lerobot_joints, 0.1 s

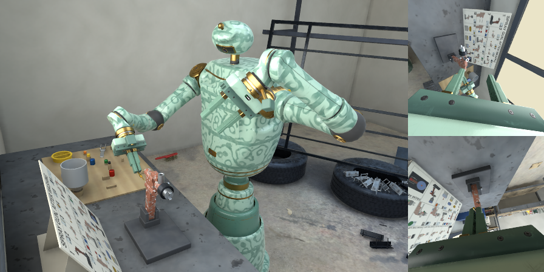R joints 57 3 -40 77 97 -92 164, 534 94 176, 2 77 -64, -100 2 0, 3. L joints 2 90 42 112 -100 94 -110, 439 402 435, 62 -35 -71, 70 -18 70, 52. Torso joints 339. Base. Camera 887 1039 708, -51 -77 -37, -84 54 4
{"right_j1.pos": 57.2, "right_j2.pos": 2.9, "right_j3.pos": -40.4, "right_j4.pos": 76.7, "right_j5.pos": 96.9, "right_j6.pos": -91.9, "right_j7.pos": 164.3, "right_grip.pos": 2, "left_j1.pos": 1.8, "left_j2.pos": 90.1, "left_j3.pos": 41.6, "left_j4.pos": 111.6, "left_j5.pos": -100.5, "left_j6.pos": 93.9, "left_j7.pos": -110.1, "left_grip.pos": 47, "t1.pos": 338.7, "forward.pos": 0.0, "left.pos": 0.0, "turn_left.pos": 0.0}

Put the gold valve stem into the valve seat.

{"right_j1.pos": 58.2, "right_j2.pos": 0.2, "right_j3.pos": -41.3, "right_j4.pos": 74.1, "right_j5.pos": 95.3, "right_j6.pos": -90.5, "right_j7.pos": 164.3, "right_grip.pos": 0, "left_j1.pos": 1.8, "left_j2.pos": 90.1, "left_j3.pos": 41.6, "left_j4.pos": 111.7, "left_j5.pos": -100.4, "left_j6.pos": 93.8, "left_j7.pos": -110.0, "left_grip.pos": 47, "t1.pos": 338.7, "forward.pos": 0.1, "left.pos": -0.1, "turn_left.pos": 0.0}
